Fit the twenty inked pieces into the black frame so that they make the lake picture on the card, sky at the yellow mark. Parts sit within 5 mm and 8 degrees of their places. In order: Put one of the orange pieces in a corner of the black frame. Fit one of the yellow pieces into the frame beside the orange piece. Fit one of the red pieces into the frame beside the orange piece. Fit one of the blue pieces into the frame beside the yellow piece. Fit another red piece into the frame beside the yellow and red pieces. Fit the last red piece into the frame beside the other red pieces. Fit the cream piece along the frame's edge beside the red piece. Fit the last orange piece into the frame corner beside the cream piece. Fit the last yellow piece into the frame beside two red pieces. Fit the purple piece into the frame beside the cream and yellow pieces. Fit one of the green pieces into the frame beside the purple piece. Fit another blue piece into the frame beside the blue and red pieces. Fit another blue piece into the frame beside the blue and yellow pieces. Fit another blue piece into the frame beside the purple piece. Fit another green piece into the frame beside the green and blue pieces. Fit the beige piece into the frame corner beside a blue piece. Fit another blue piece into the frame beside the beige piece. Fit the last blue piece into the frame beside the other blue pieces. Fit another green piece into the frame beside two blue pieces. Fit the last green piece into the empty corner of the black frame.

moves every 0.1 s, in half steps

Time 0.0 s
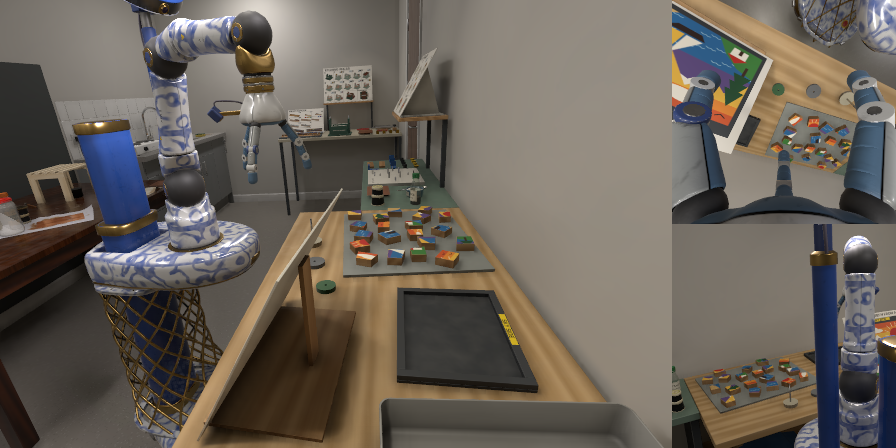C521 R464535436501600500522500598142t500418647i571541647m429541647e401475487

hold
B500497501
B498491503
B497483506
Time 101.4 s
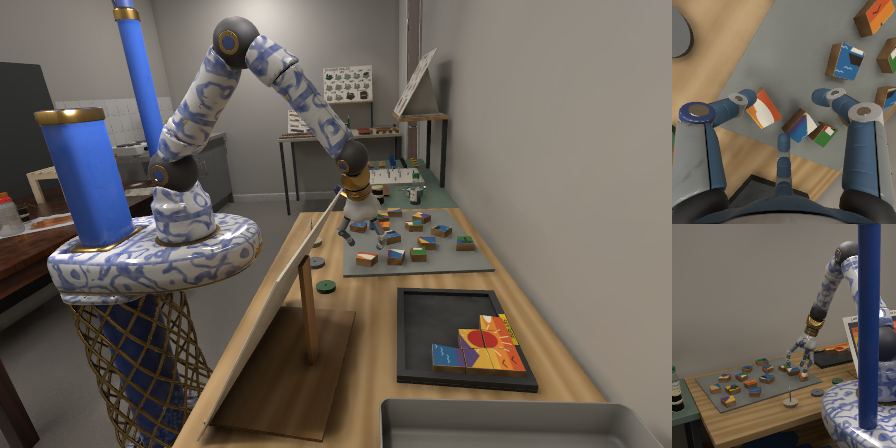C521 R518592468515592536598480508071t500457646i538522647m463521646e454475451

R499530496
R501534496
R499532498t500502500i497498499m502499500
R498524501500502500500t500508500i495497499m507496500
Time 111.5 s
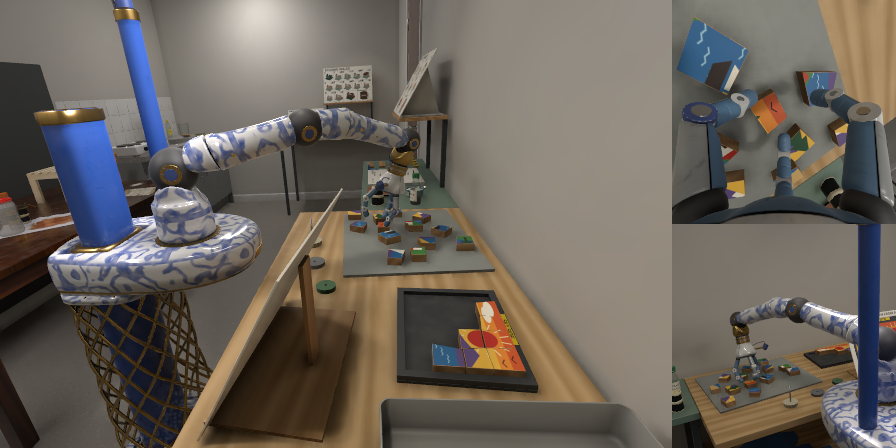C521 R532597521466594502457483589068t500458647i536521646m463521646e480522488

R500524500t500509500i493496500m507496500
R502514499t500502500i498499500m502499500
R500508500t500505499i493497499m507496499
Rt500504500i497499500m503498500
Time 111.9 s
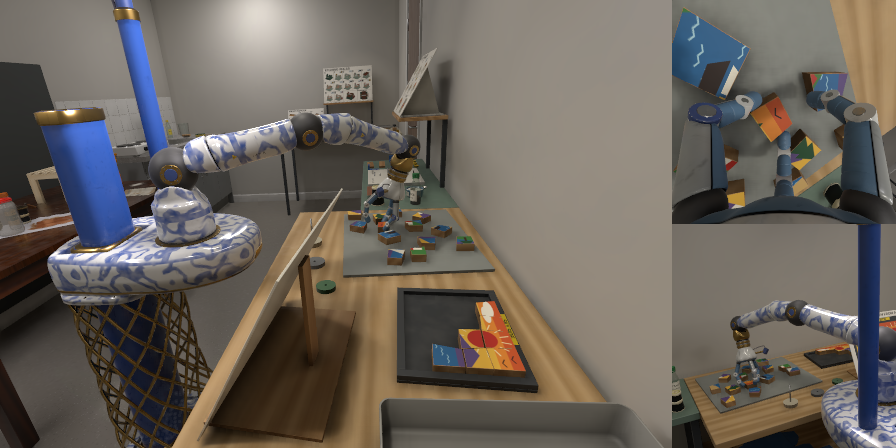C521 R532601521466594502457483589058t500463647i532518646m468519646e481524488

Rt500505500i496498500m504498500
Rt500501500i500500501m501499500
Rt500503498i496498499m505496498
Rt500506498i493496498m509494497
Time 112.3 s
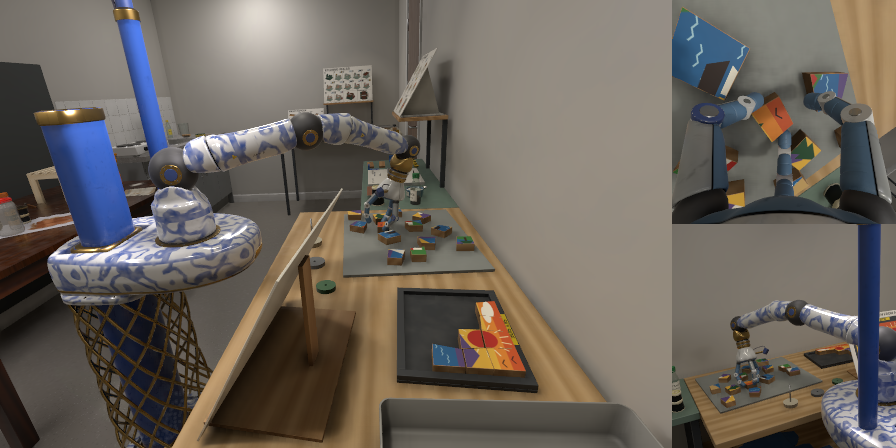C521 R532601521466594502457483589053t500465647i529517646m470518646e481524488

hold
Rt500507498i495497498m508493498
R500498500i497498499m506492498
R500490500
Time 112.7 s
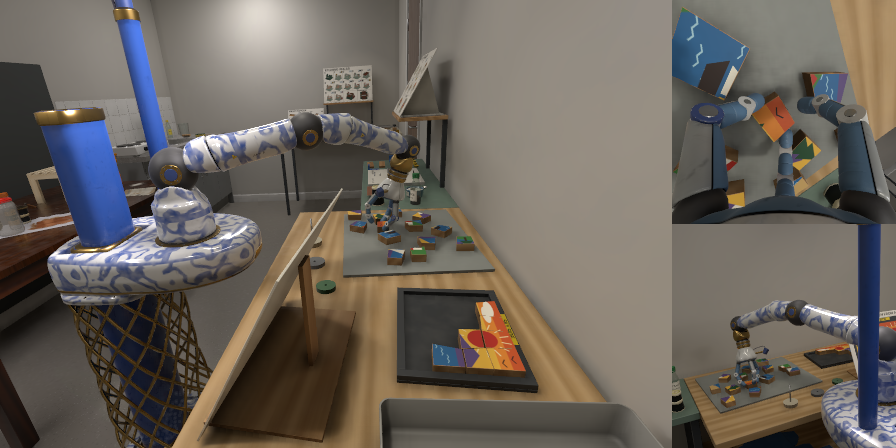C521 R532601521466594502457483589046t500467646i522513644m472519646e481524488

R500480500t500507499
R500474500
R501470498500502500500
R506470484500512500500m505491498
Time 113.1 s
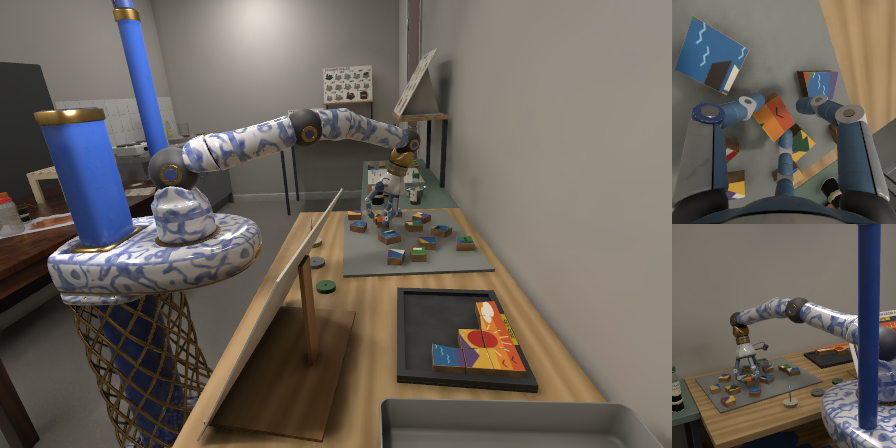C521 R532596521466594502457483589045t500467647i521512644m472519646e480521488

R513474465498524501500
R521478444498540501500
R526482432500552500500
R528486423500558500500
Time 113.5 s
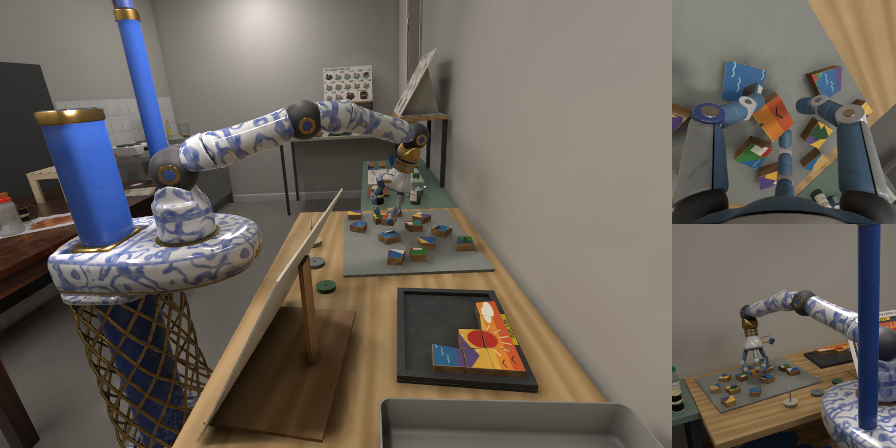C521 R536591510468594511485483597045t500467647i521512644m472518646e481515479

R529488421501562502500
R531488420501562502500
R531492420498562501500
R529494421498562501500
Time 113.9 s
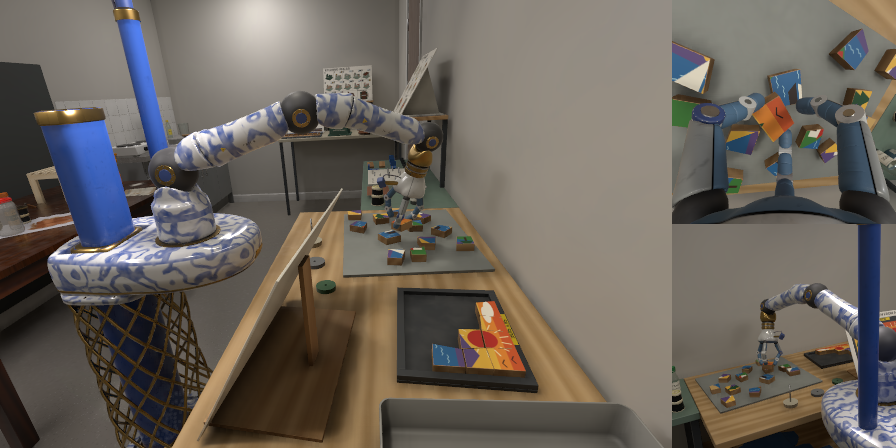C521 R543589493476594525532484593045t500467647i521512644m472518646e480510466

R529494421500562500500m505490498e492480459
R529494421500562500500
R529494423500562500500
R529496421500562500500
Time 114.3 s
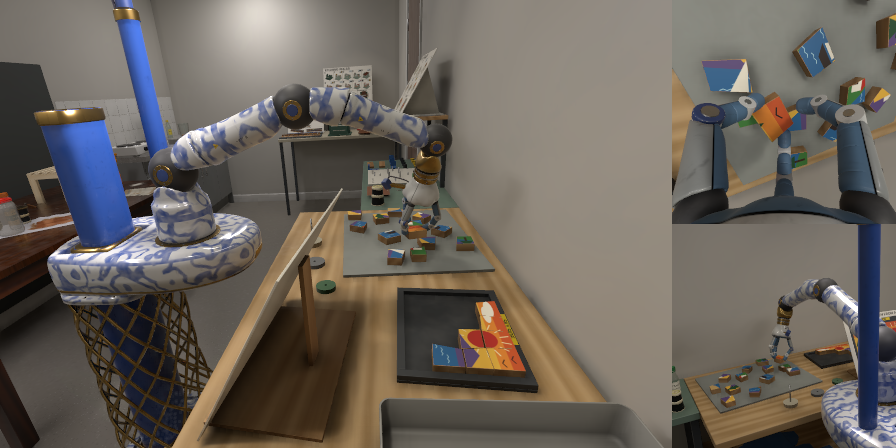C521 R550588475490594533572483568046t500466647i521512644m471518646e478507456

R529498421498562501500
R529498421498562501500
R529498423500562500500
R529500423500562500500
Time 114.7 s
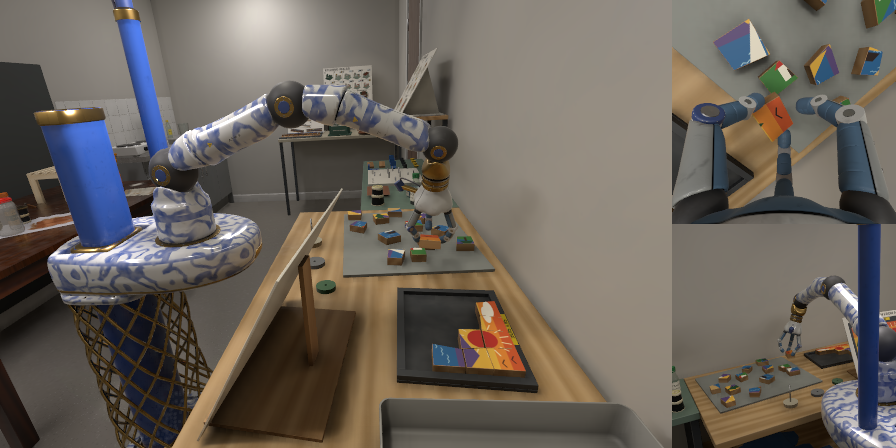C521 R557587458506594534595484526046t500466647i521512644m470517646e477506449

R529502423499562498500
R529502423499562498500
R529502423500562500500
R529504423498562501500
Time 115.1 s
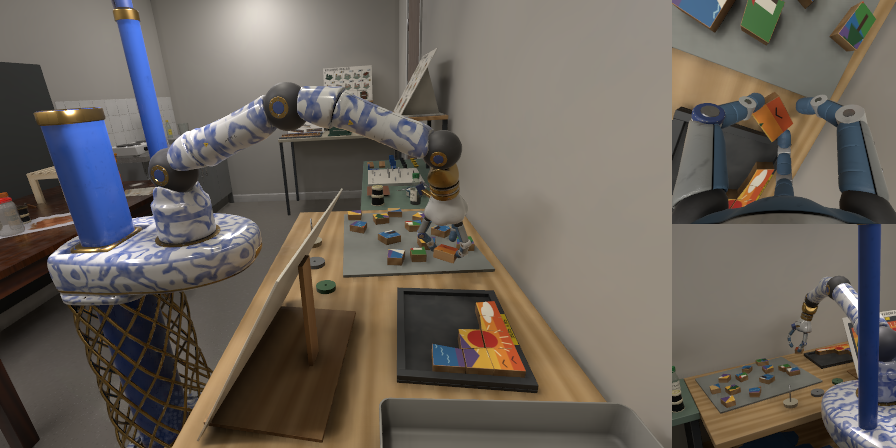C521 R564588440521594528597484479046t500466647i521512644m470517646e476507444

R529504423498562501500
R529506427499562498500
R527508429499562498500
R524508439498562501500
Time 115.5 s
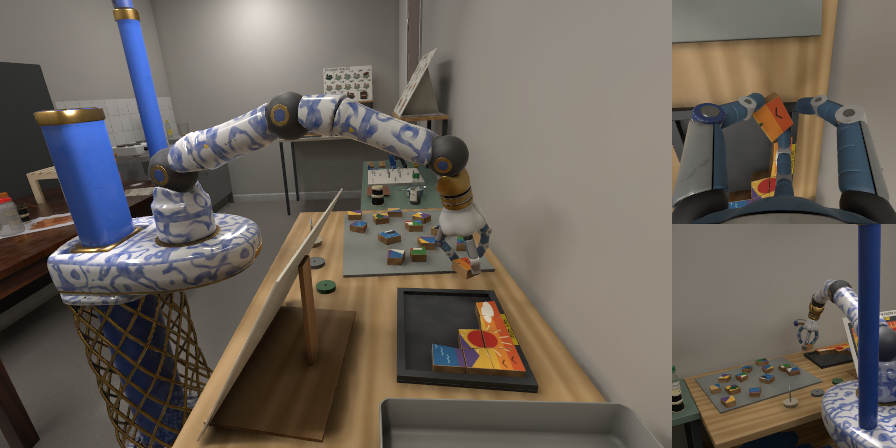C521 R571589423532594515576485437046t500466647i521512644m470517647e477512442

R521510450498562501500
R518512461499552498500
R512512471499540498500
R508512483498526499500
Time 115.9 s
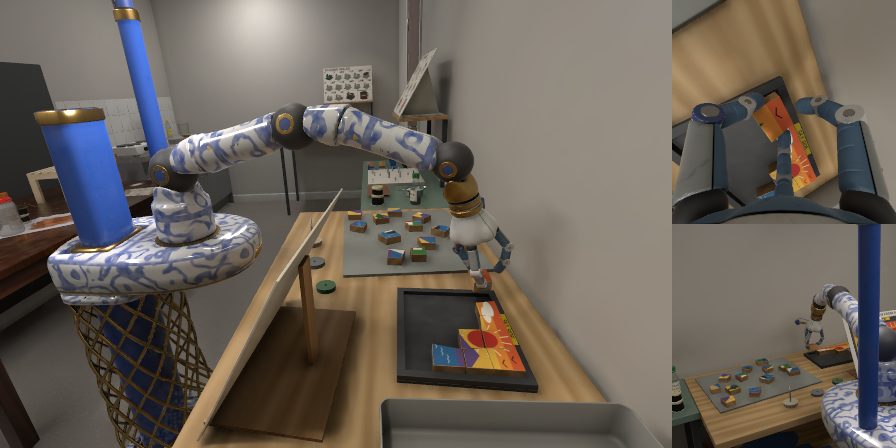C521 R575592413535594502545485412046t500466647i521512644m470517647e479517443

R505508494498512499500
R501504498
R499502498
hold
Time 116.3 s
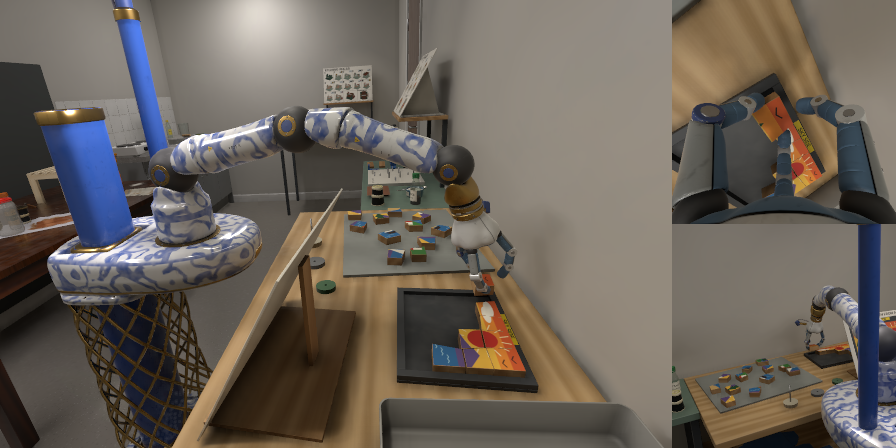C521 R576593412536593500540484410046t500466647i521512644m470517647e480518443

hold
R498506501496498499500
R498514501494496500500
R500518500
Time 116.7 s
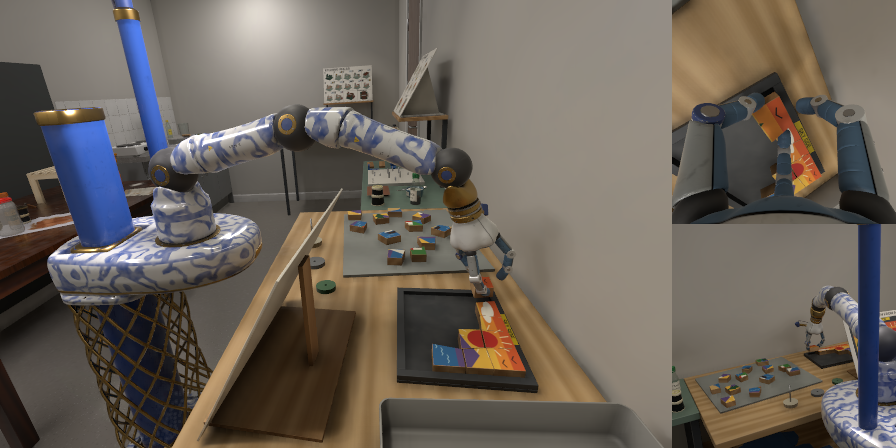C521 R575594412536593498541482411046t500466647i521512644m470517647e480518444

R500518500
R499512498499500498500
R501504498497500497500
R497506503484500488500
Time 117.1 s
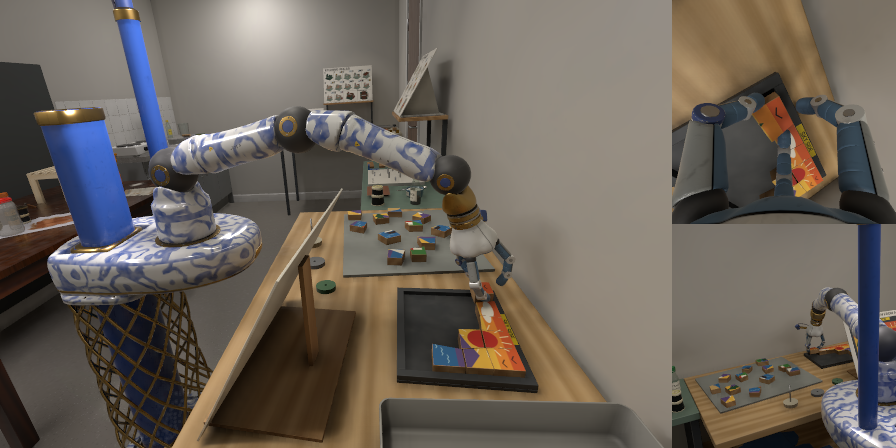C521 R576597412537593497541480411046t500466647i521512644m470517647e480518444

R493512510471500479500
R492508515474500481500
R497506511482500487500t500505498m505494498
R502504501490500495500t500502499m502498499
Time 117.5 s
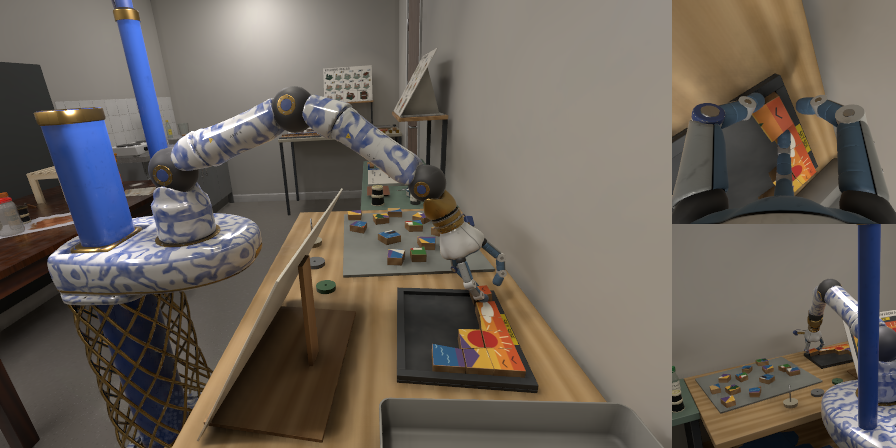C521 R575599413549585481537460416046t500466647i521512644m470518647e479508454

R504500499496500499500t500499500m499500500
Rt500499500i501501500m499500500
Rt500498500i502501500m498501500
Rt500497500i503502500m497501500
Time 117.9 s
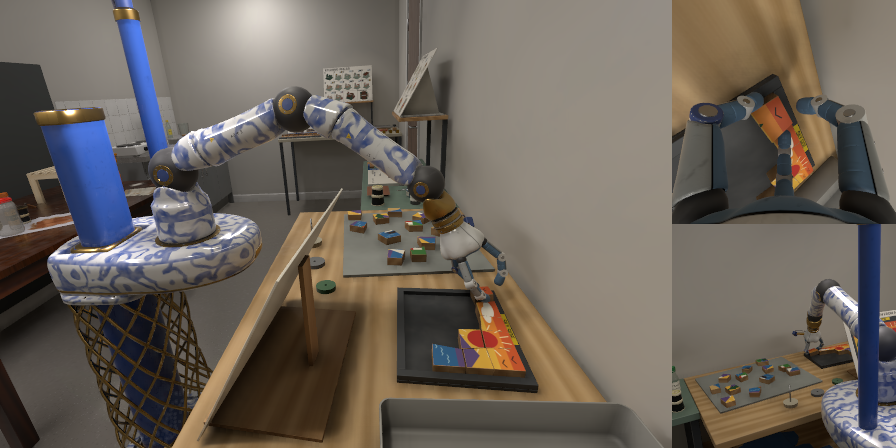C521 R576599413549585479537458417048t500465646i522513644m469518646e479509455

Rt500494500i508504501m494503500
Rt500493500i510506502m493503500
Rt500492500i510505502m492504500
Rt500493501i507504502
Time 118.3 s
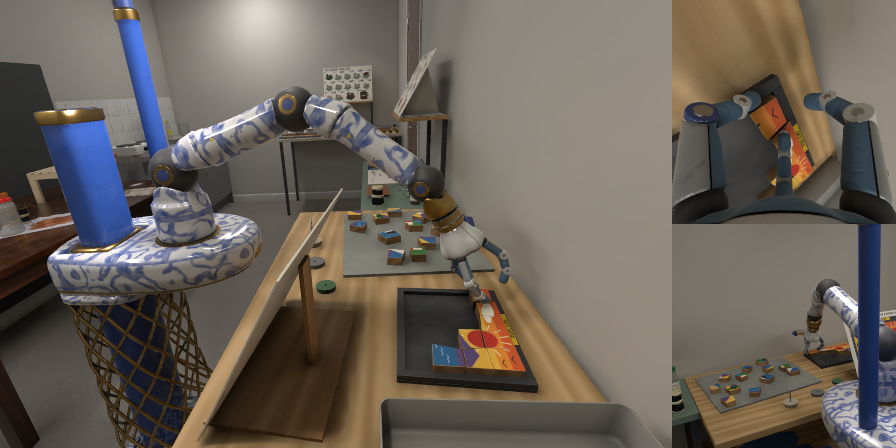C521 R576599413549585479537458417062t500461646i531518646m464521646e479509455

R500502500m496501501
R500496500t500494501m499500500
R499488502t500494501m502499500
R495478512m503498500
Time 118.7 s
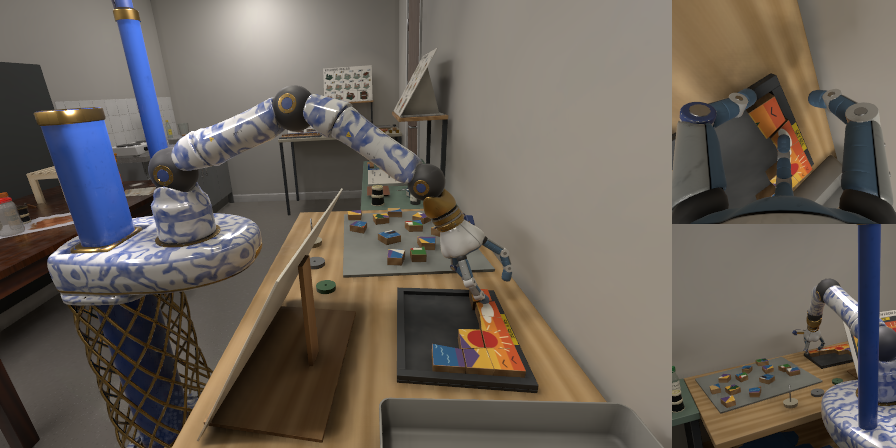C521 R576597413549585480537458417070t500456647i534520647m461522646e479508455

R489470526t500501500i502502500m502499500
R479472548501498502500
R470478567500496506500t500503500i502501500
R463482586499494511500
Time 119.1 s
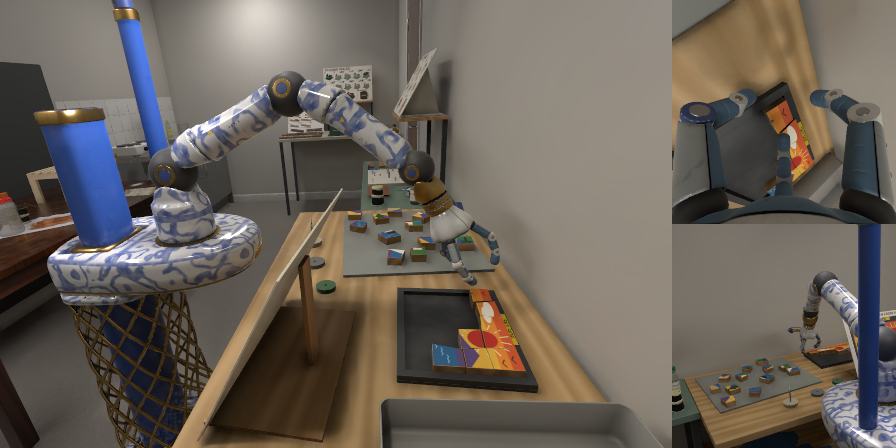C521 R571592423548585480539459418070t500456647i536521647m463521646e475499462

R456486600500492515500t500501500
R450488608498490515500
R450490613499490517500
R448490613499490517500
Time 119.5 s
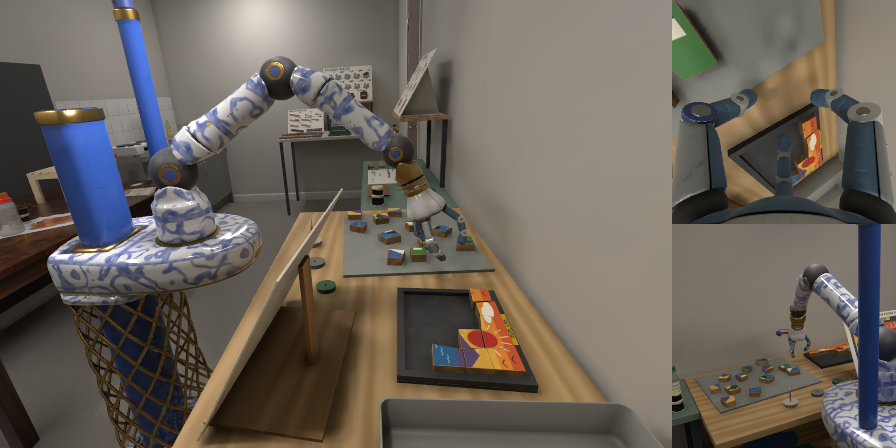C521 R560589447541590483549463421069t500457647i536521647m463521646e469491477

R450492613499490517500
R450494615497492518500
R450496615497492518500
R448496615496490516500
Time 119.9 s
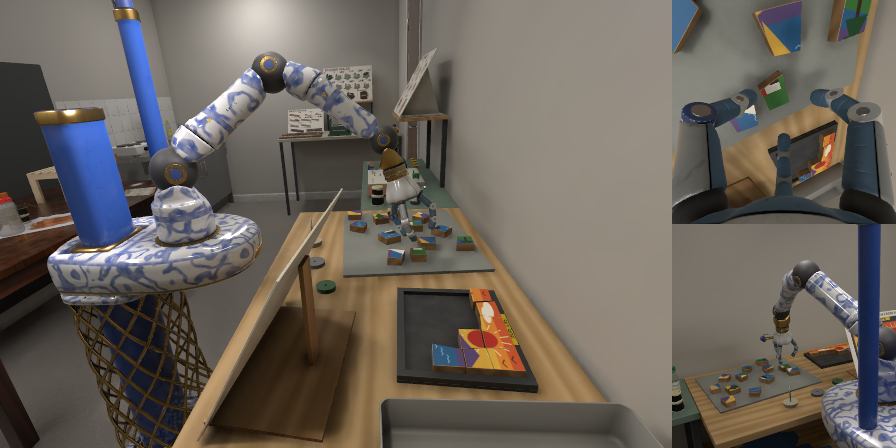C521 R549588472531594484559468425069t500457647i536521647m463521646e461487492

R448496613496490516500
R450498613497490518500e469504559
R450498615497490518500e471510557
R450500615496492516500
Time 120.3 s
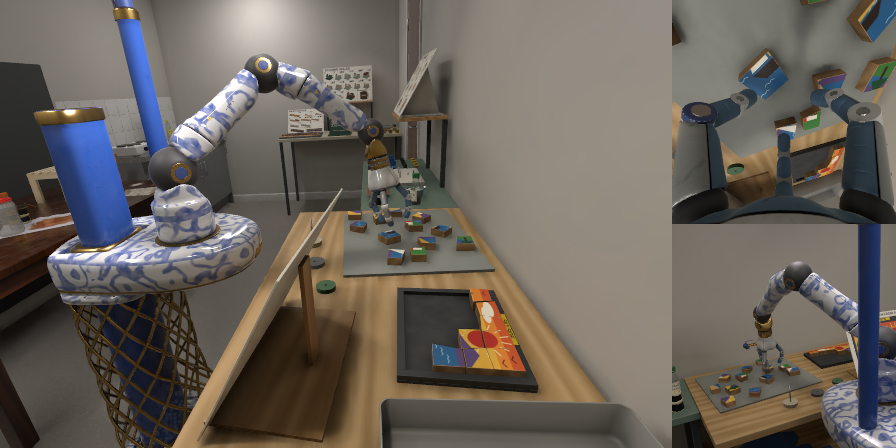C521 R537588498521596484568474431069t500457647i536521647m463521646e454487505

R450502613496492514500
R450502613496490516500
R452504612496490516500
R453506610496490514500
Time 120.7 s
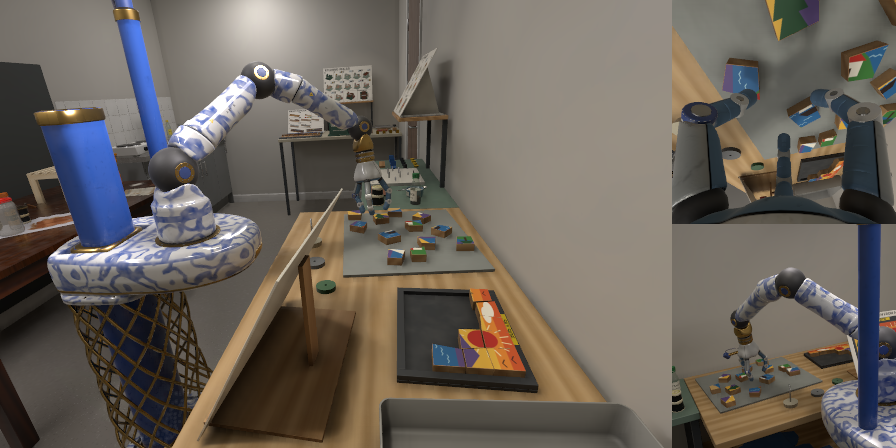C521 R526588523512598481575479437069t500457647i536521647m463521646e449491515

R454508605494490514500
R460508591494490514500
R467512579496492514500
R474512562497492511500
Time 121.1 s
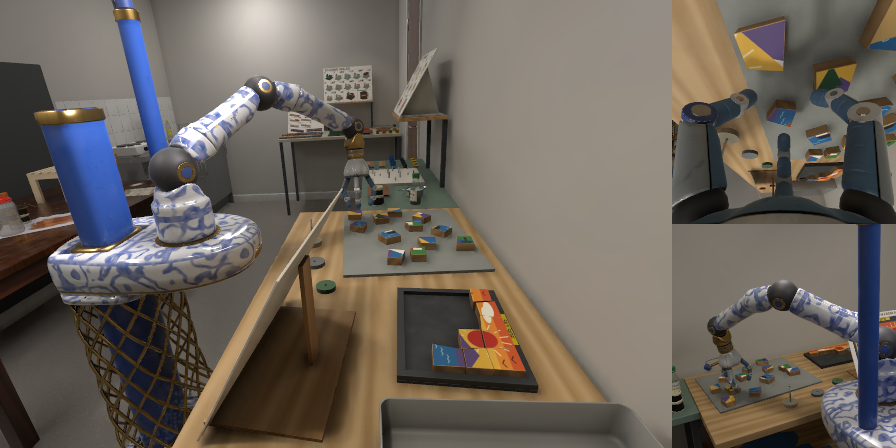C521 R516590544503597477581484444069t500457647i536521647m463521646e448500523

R480512545496494509500
R487512527498496507500
R495512512
R499506504
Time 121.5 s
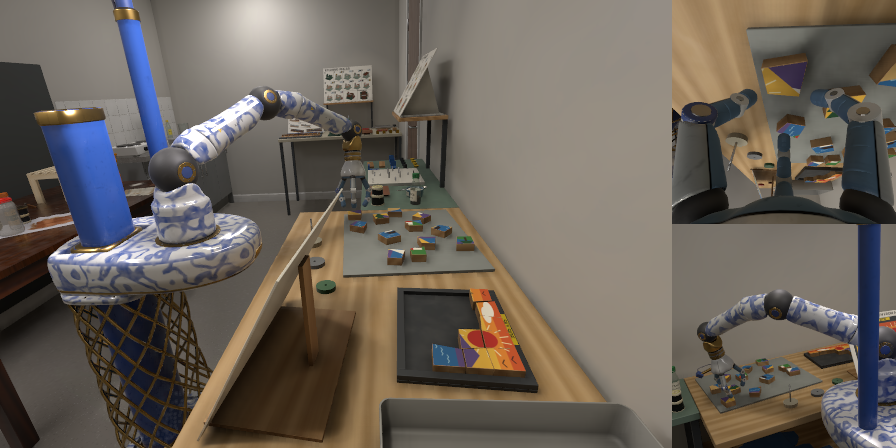C521 R513593551499597475584487447069t500457647i536521647m463521646e449506526

hold
R500500500
hold
R500502500
R501510502
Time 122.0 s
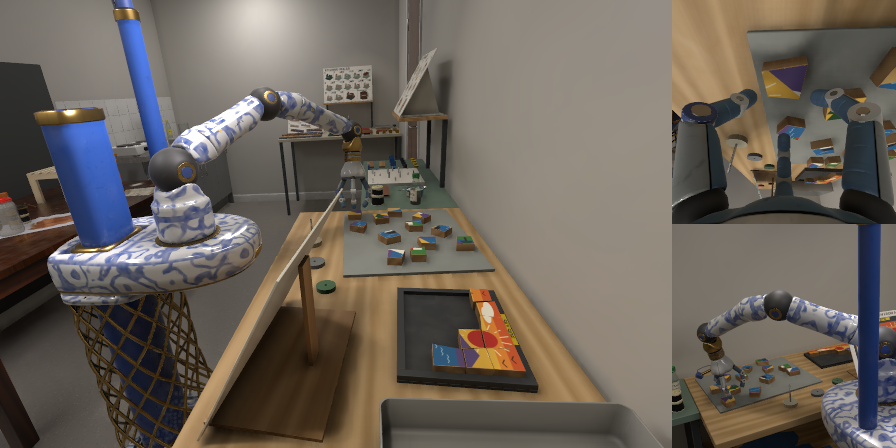C521 R513594551499597475584487447069t500457647i536521647m463521646e449506526

R501520502
R501528502501500498500
R498530501t500503500i497499500m502499500
R498524501t500505500i496498500m507496500
